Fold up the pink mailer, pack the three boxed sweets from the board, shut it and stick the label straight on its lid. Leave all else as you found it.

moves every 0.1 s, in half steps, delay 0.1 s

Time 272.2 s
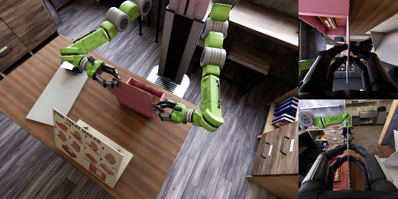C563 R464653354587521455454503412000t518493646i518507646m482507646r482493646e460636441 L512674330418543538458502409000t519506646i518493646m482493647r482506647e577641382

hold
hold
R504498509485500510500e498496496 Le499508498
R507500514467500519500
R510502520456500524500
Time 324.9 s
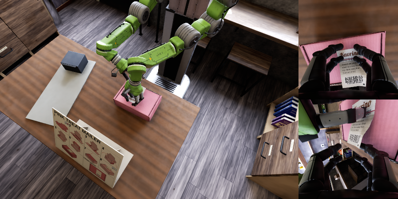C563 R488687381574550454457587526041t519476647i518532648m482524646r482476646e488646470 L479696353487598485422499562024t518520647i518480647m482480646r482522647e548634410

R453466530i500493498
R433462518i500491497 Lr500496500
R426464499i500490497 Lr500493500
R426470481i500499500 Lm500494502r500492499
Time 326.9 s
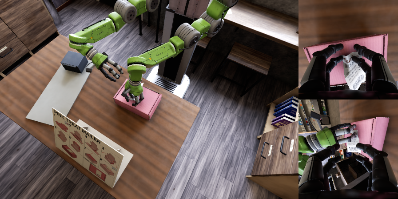C563 R459674377574550455457586527040t519472647i518528647m482528646r482472646e469636458 L480696352488598484422501562024t518520647i518480647m482479647r482518646e548634410

L502500499500500500500
L503502501501500502500m500500502r500499500
L501496502m500500501
L504488503r500502500
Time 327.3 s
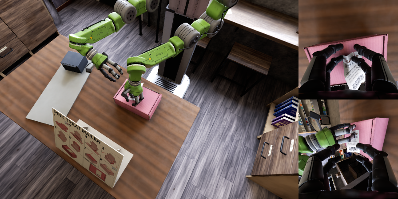C563 R459674377574550455457586527040t519472647i518528647m482528646r482472646e469636458 L480696352488598484422501562024t518520647i518480647m482479648r482517646e548634410

L504478503r500503500
L503472501m500501499
L503476501m500501498
hold
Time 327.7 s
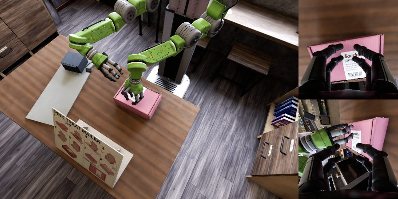C563 R459674377574550455457586527040t519472647i518528647m482528646r482472646e469636458 L480692353487598484422500562024t518520647i518480647m482480648r482520646e549633410

hold
hold
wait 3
L504498500
hold
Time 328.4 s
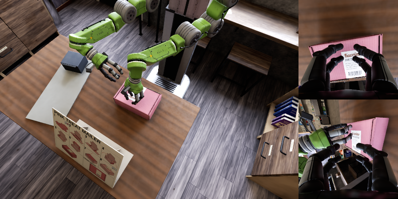C563 R459674377574550455457586527040t519472647i518528647m482528646r482472646e469636458 L480691352487598484422500562024t518520647i518480647m482480647r482520647e549632410

hold
hold
L499506507500490500500t500498500i500501500m500501500r500499500
L495512512500480500500t500493497i500509497m500509497r500491497
L494514514500474500500t500497500i500502500m500502500r500498500
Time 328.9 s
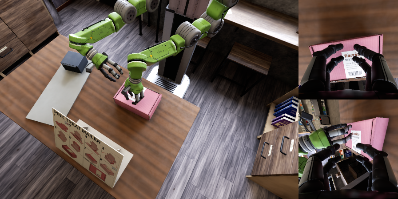C563 R459674377574550455457586527040t519472647i518528647m482528646r482472646e469636458 L480691353487598484420500560024t518520647i518480647m482481647r482520647e549632411

Re499498498 L494512514500476500500t500496499i500506499m500506499r500495499e489510505
Re499496498 L496512511500484500500t500491496i500513495m500513495r500487495e493516504
L500512504t500501501i500498501m500498501r500501501
L503510501
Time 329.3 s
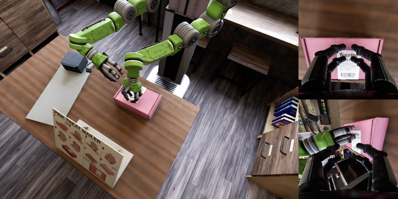C563 R459674377574550455457586527040t519472647i518528647m482528646r482472646e469635458 L478694355491598482412500547007t518512645i518489644m482489644r482512644e547634412

L503510501r500508503
hold
L503502501t500501500
L502502495m500498501r500502501
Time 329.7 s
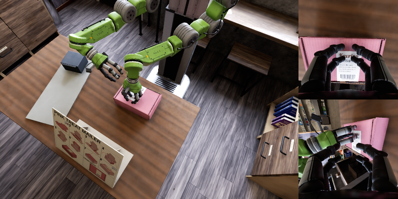C563 R459674377574550455457586527040t519472647i518528647m482528646r482472646e469635458 L478696355491598482411500546017t518516647i518484646m482485646r482515646e547635412

L502502490m500497501
L500502487r500502501
L502504486r500502501
L502504486m500497501
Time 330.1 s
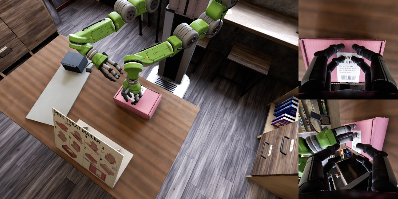C563 R459674377574550455457586527040t519472647i518528647m482528646r482472646e469635458 L478696354491598482412500547018t518517647i518483647m482484646r482516646e546634410

L503504487r500502501
L503504492r500502501
hold
Lr500502501
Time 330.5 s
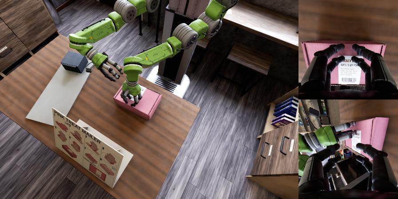C563 R459674377574550455457586527040t519472647i518528647m482528646r482472646e469635458 L478696351491598482411500547018t518517647i518483647m482483646r482517647e545634409

hold
R503502501t500503500i500497500m500498500r500502500
R510520502502496504500t500505500i500495500m500492500r500508500 L504496500
R518538504504494507500t500505500i500495500m500490500r500510500 L504490503m500497501
R522548504504494509500t500505500i500495500m500495500r500505500 L504490507m500499500r500501500
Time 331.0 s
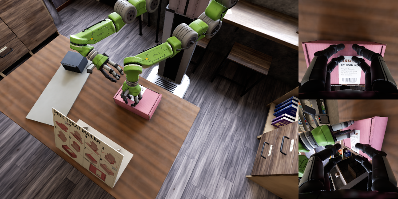C563 R460677378574552457456586527033t519476647i518525647m482524646r482476646e469636458 L478696351491598482411500546018t518517647i518483647m482482647r482518647e545634409

R523548506504494509500t500505500i500495500m500496500r500504500 L505494515m500501500r500499500
R521548507504494509500t500501500i500499500m500499500r500501500 L505498520r500499499
R519548506504494507500t500504499i500494498m500493498r500507498 L505500520
R513538504503496505500t500502500i500498500m500499500r500501500 L504506512
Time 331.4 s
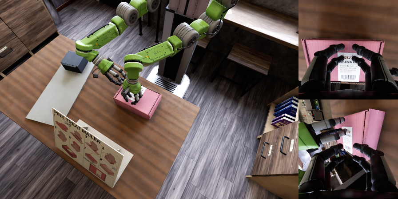C563 R464688379572557462449582527024t519480647i518520646m482519646r482481646e472640458 L478695354490598482412500547018t518517647i518483647m482482647r482517647e546634411

R505528502t500504499i500494499m500495499r500505499 L503514505
R503522501t500500501i500500501m500502501r500498501 L503516501
R502518499 L503516501m500501500
R503512501i500502501 L503516501500500500500
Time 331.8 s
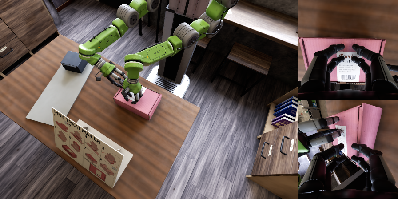C563 R465694379572559463448581527018t519483647i518516646m482516646r482484646e472642457 L478696355491598482412500547018t518517647i518483647m482483646r482517646e547635411

hold
Ri500504501m500504501 L501516497
L500516496r500500501
Ri500506501m500505501 L499516494r500500501
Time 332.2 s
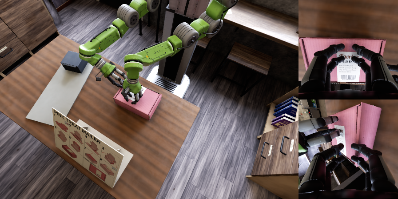C563 R465695379572559463448581527017t519482647i518515646m482515645r482482646e472643457 L478696354491598482412500547018t518517647i518483647m482483646r482517646e546634411

Ri500506502m500506502 L498516492
Ri500507502m500507502 L500516491r500501502
L500516491r500502502
Ri500507502m500507502 L500516491m500498502r500503502
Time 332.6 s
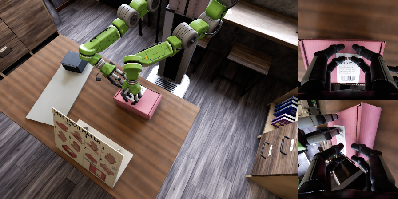C563 R465695379572559463448581527017t519482647i518515646m482515646r482482646e472643457 L477696353491598482412500547018t518517647i518483647m482485645r482515645e545634410

Ri500508502m500508502 L499516489m500497503r500504503
Ri500508503m500508503 L501516488m500496503r500505503
Ri500509503m500509503 L502516490m500494503
Lm500493503r500506503
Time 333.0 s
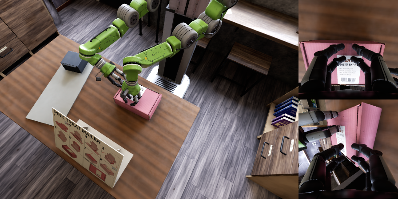C563 R465694379572559463448581527018t519482647i518516646m482516646r482482646e472643457 L477696352491598482412500547018t518517647i518483647m482487646r482514646e544633409

Ri500509502m500509502 Lm500492503r500507503
L503516496m500491503
Ri500510502m500510502 Lm500490503r500508503
L504516498m500489503
L505512506r500509504
Rm500510503 L508510516m500489504
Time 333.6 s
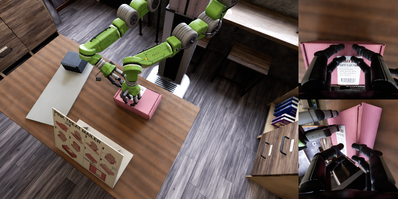C563 R465694379572559463448581527018t519482647i518517646m482516646r482482646e472643457 L477696351490598482412500547018t518517647i518483647m482486646r482515646e544633408

Ri500511503m500511503 L513510525m500490503r500509503
L517512530r500508502
Rm500512503 L520514530
Ri500512503 L520514530m500496501
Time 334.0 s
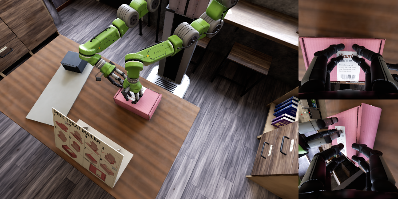C563 R465694379572559463448581527019t519482647i518517646m482517646r482482646e472642457 L479696356490598481411500547018t518517647i518483647m482479648r482520648e547635412

L520514530m500498501r500503501
L518514531m500500501r500502501
Rm500512503 L517512530m500501500r500501500
Ri500512503 L519512529m500502500r500499500
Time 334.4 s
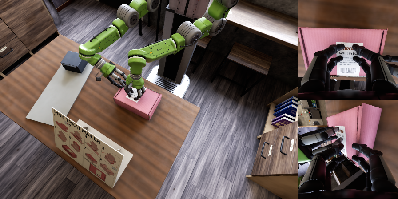C563 R465694379572559463448581527019t519482647i518517647m482517647r482482646e472642457 L482696361490598481412500547018t518517647i518483647m482478648r482521648e551636416

L519512529
L519512529m500502500r500499500
Ri500512502m500512502 L517510530r500499500
Ri500513502m500513502 L517510530m500501500r500499500
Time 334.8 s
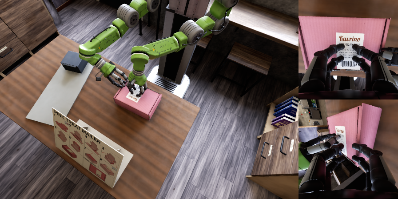C563 R465694379572559463448581527019t519482647i518517647m482517647r482482646e472642457 L485696367490598481411500547018t518517647i518483647m482482647r482519647e555637420

Re500502500 L519510529r500499500e521518519
Rm500513503e500500500 L518508527t500502500i500498500m500498500r500502500e520524517
R501508502500500500500 L512498519t500508500i500492500m500491500r500509500
L504488509t500510500i500489500m500485500r500514500
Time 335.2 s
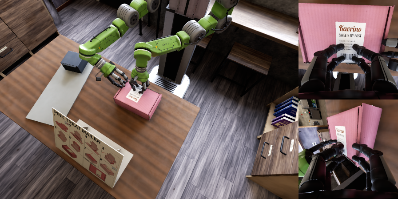C563 R465694379572559463448581527020t519482647i518518646m482518646r482482646e472642457 L488697372490598482411500547021t518518647i518482647m482483647r482518647e559640423

L500486500t500508500
Ri500512503 Lm500496500r500504500
Lr500499500
Lm500502500
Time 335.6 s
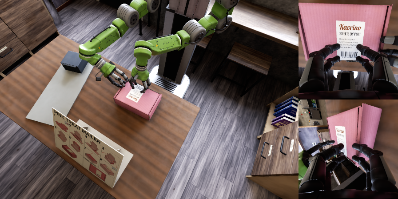C563 R465694379572559463448581527020t519482647i518518646m482518646r482482646e472642457 L488695373491598482412500547040t518528647i518472647m482471647r482529647e560640424

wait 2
Ri500512503 L500506500
L500510500
L500514500
L499512498
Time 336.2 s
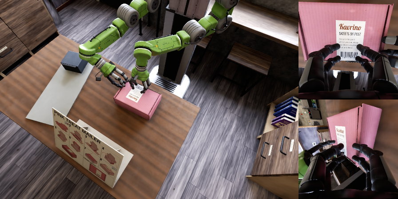C563 R465694379572559463448581527020t519482647i518518647m482518647r482482646e472642457 L488696373491598482412500547040t518528647i518472647m482472647r482528647e560640424

L495508489
L489506479
L487506473
L486506471
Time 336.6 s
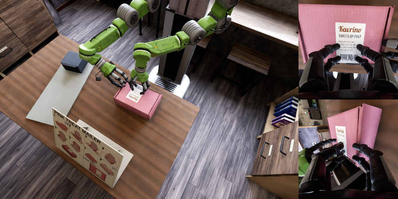C563 R465694379571559462447581527020t519482647i518519647m482518647r482482646e472642457 L487697371491598482411500547040t518528647i518472647m482472646r482527646e558640422

L486506471
L486506471
L487508470r500502501
L486508471
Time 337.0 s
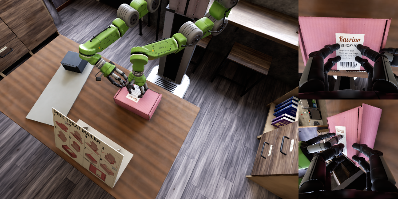C563 R465694379571559462447581527020t519482647i518518647m482518647r482482646e472642457 L484697365491598482411500547040t518528647i518472647m482473646r482527646e554639418

L486508471
L486508471
Ri500511503 L487508470m500498501r500503501
L487508470
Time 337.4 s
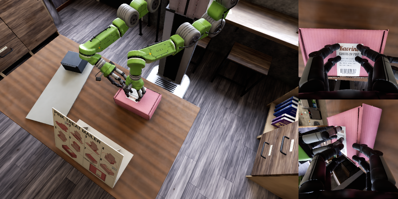C563 R465694379571559462447581527020t519482647i518518647m482518647r482482646e472642457 L481696359491598482412500547040t518528647i518472647m482473646r482527646e550637414

Ri500511502 L486508471
Ri500511502 L487510473
L493510481m500498501r500503501
L498510492
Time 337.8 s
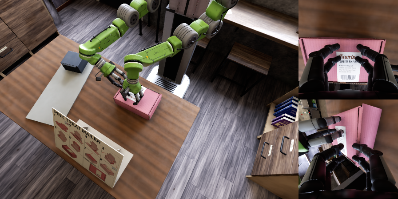C563 R465694379571559462447581527020t519482647i518518647m482518647r482482646e472642457 L478696354491598482412500547040t518528647i518472647m482473646r482528646e546635410

Rm500512503 L501510497
hold
R501506502 L502508499m500497502r500503502
R497488504 L501490497
R487466509i500510502 L504468496
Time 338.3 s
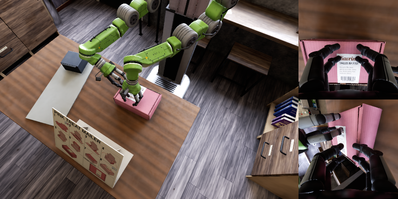C563 R465694379572559463447581527021t519482647i518519647m482519647r482482646e472642457 L477696353491598482412500547040t518528647i518472647m482473647r482528647e545635410

R458442519m500508501 L520436490m500499500r500501500e512490501
R428426527t500497499i500497498m500498498r500497500 L540418487t500502500i500498500m500499499r500500499
R412422522t500492499i500499498m500499497r500491500 L564426477t500508500i500493500m500494499r500505499
R406426509t500487500i500505498m500504498r500487500 L582446468t500513500i500488500m500488499r500511499
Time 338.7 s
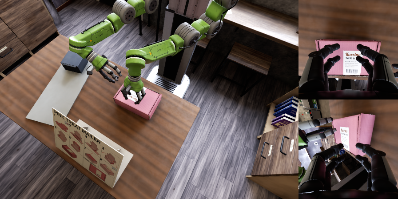C563 R454682382572559462448581527029t519480647i518526648m482527648r482481646e468636457 L482683350490598481412500547043t518529647i518471647m482470647r482530647e548633410

R404428497t500484500i500512499m500511499r500483500 L595466461t500516500i500484500m500484500r500516500
R411434491t500483500i500516500m500515500r500482500 L598476460t500517500i500482500m500483500r500518500
R445456492t500483500i500518500m500517500r500482500 L601482461m500487500
R481482498t500484500i500517500m500517500r500483500e482488491 L602480462e540520491
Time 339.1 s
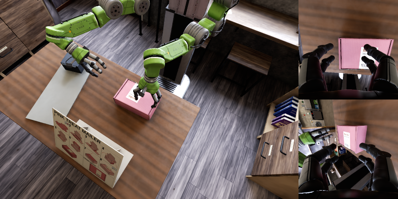C563 R434668382572558463448581527062t519460647i518539647m482539647r482461647e453625451 L501676342490598482412500547081t518549647i518452647m482452647r482548647e558631410

Re497500499 L603480464m500497499e536530487
L597482465e531520487
L563490478i500499500
hold
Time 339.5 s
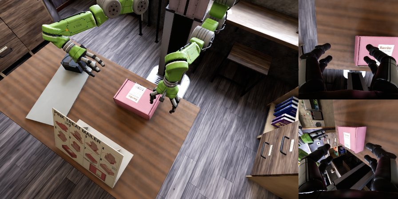C563 R433667382572559463448581527089t519447647i518552647m482553647r482448647e450623451 L521672335490598482412500547089t518552647i518448647m482447647r482552647e566635409

hold
hold
hold
hold
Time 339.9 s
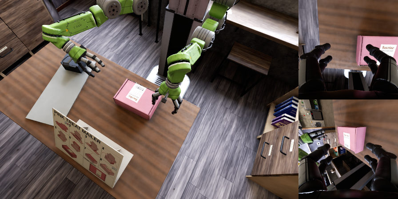C563 R433667381572559463448581527089t519447647i518553647m482553647r482447647e451623451 L521672335491598482412500547089t518553647i518447647m482447646r482552647e567635408

hold
hold
hold
R504498503
hold
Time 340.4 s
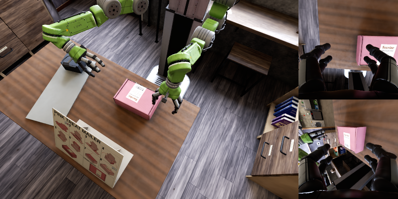C563 R433667381572559463448581527089t519447647i518553647m482553647r482447647e451623451 L522672335491598482412500547089t518553647i518447647m482447646r482552647e567635408

hold
hold
hold
hold
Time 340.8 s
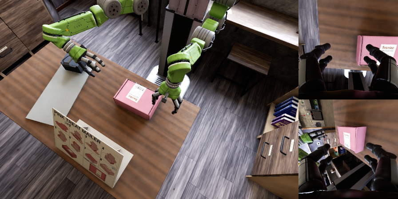C563 R434667382572559463448581527089t519447647i518553647m482553647r482447647e451623451 L522672335491598482412500547089t518553647i518447647m482447646r482552647e567635408

hold
hold
hold
hold
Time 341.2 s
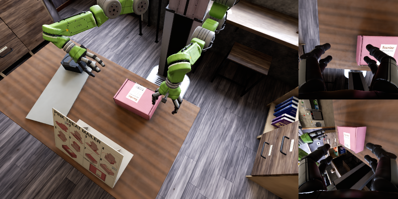C563 R434667382572559463448581527089t519447647i518553647m482553647r482447647e451623451 L522672335491598482412500547089t518553647i518447647m482447646r482552647e567635408

hold
hold
hold
hold
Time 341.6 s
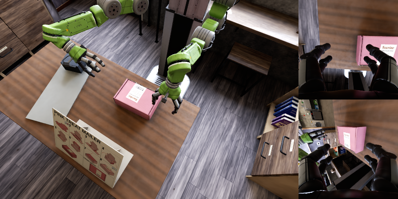C563 R434667382572559463448581527089t519447647i518553647m482553647r482447647e451623451 L522672335491598482412500547089t518553647i518447647m482447646r482552647e567635408

done
